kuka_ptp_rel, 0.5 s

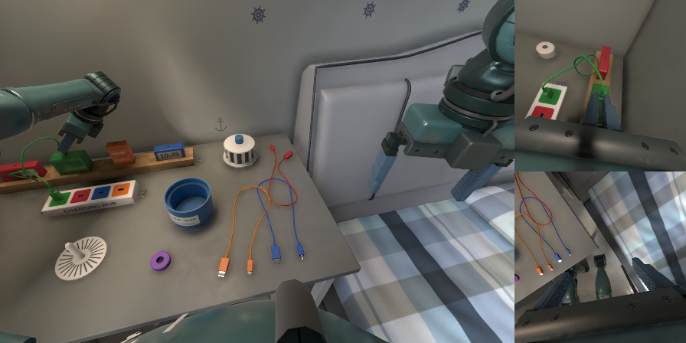R joints 109 52 -90 120 -72 97 -111, 369 -193 996, 0 0 -100, 0 -100 0, 110. L joints 90 43 -112 45 -118 95 -66, 525 588 872, -27 69 -68, 94 35 -1, 8. Torso joints 317. Base. Camera 111 11 1249, 71 10 -69, 14 -99 0

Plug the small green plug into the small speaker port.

R: PTP_REL {A1 -0.02, A2 -0.41, A3 -0.05, A4 -0.34, A5 0.00, A6 0.06, A7 0.06}
L: PTP_REL {A1 -1.50, A2 0.05, A3 0.56, A4 -0.39, A5 0.87, A6 -1.51, A7 -0.19}
L: GRIP(0.0)
